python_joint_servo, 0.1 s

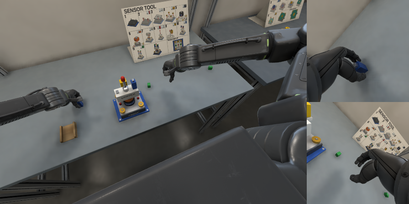R joints 106 67 -125 124 46 -54 75, 489 -263 132, 0 0 -100, 100 -1 0, 33, tips 12 16 105, 19 62 106, 5 62 106, -8 33 56, -18 33 50. L joints 86 41 -119 92 42 -42 78, 590 188 30, 0 0 -100, -100 7 0, 36, tips 13 -15 104, 20 -64 105, 5 -63 105, -8 -34 56, -18 -33 50. Torso joints 748. Base. Head -23 57. Camera 118 -28 584, 50 -21 -84, -39 -92 0
right.servo_j([1.852, 1.167, -2.175, 2.157, 0.799, -0.949, 1.312])
right.gripper.move(0.033)
right.move_thumb(0.012, 0.016, 0.105)
right.move_index(0.019, 0.062, 0.106)
right.move_middle(0.005, 0.062, 0.106)
right.move_ring(-0.008, 0.033, 0.056)
right.move_little(-0.018, 0.033, 0.050)
left.servo_j([1.508, 0.708, -2.069, 1.605, 0.732, -0.726, 1.362])
left.gripper.move(0.036)
left.move_thumb(0.013, -0.015, 0.104)
left.move_index(0.020, -0.064, 0.105)
left.move_middle(0.005, -0.063, 0.105)
left.move_ring(-0.008, -0.034, 0.056)
left.move_little(-0.018, -0.033, 0.050)
torso.move(0.748)
base.move(0.000, 0.000, 0.000)
head.move(-0.399, 0.998)

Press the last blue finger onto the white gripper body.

right.gripper.move(0.034)
right.move_index(0.019, 0.063, 0.106)
right.move_ring(-0.009, 0.034, 0.055)
right.move_little(-0.018, 0.033, 0.049)
left.servo_j([1.508, 0.708, -2.069, 1.605, 0.730, -0.726, 1.363])
left.gripper.move(0.030)
left.move_thumb(0.013, -0.019, 0.104)
left.move_index(0.020, -0.060, 0.105)
left.move_middle(0.005, -0.059, 0.105)
